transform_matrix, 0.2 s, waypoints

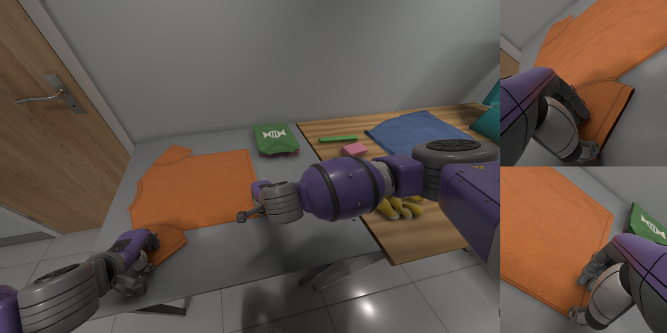R 433 -95 805, 0 0 -100, 100 0 0, 29, tips 15 25 124, 21 69 125, 4 69 125, -12 70 122. L 349 210 804, 0 0 -100, -100 0 0, 32, tips 15 -23 125, 21 -70 125, 4 -70 125, -12 -71 122. Base. Head -11 47. Camera 174 -16 1283, 67 -14 -73, -20 -98 0
right matrix: 0.000 1.000 0.001 0.433 1.000 0.000 0.002 -0.095 0.002 0.001 -1.000 0.805; gripper: 0.029; thumb: 0.015 0.025 0.124; index: 0.021 0.069 0.125; middle: 0.004 0.069 0.125; ring: -0.012 0.070 0.122
left matrix: 0.000 -1.000 0.001 0.349 -1.000 0.000 -0.002 0.210 0.002 -0.001 -1.000 0.804; gripper: 0.032; thumb: 0.015 -0.023 0.125; index: 0.021 -0.070 0.125; middle: 0.004 -0.070 0.125; ring: -0.012 -0.071 0.122
base: 0.000 0.000 0.000
head: -0.199 0.821

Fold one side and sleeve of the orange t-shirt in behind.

right matrix: 0.000 1.000 -0.001 0.433 1.000 0.000 0.000 -0.096 0.000 -0.001 -1.000 0.801; gripper: 0.030
left matrix: 0.000 -1.000 0.000 0.349 -1.000 0.000 0.000 0.210 0.000 0.000 -1.000 0.801; middle: 0.004 -0.069 0.125
base: -0.001 0.000 0.000
head: -0.197 0.821
